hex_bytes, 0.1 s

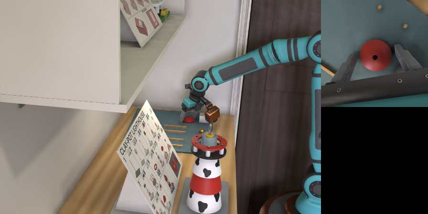R 159 773 1805, -22 94 26, 75 0 66, 82. Camera 1557, 1 37 93, 100 -3 0

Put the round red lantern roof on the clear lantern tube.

8077FB8048008008009E9
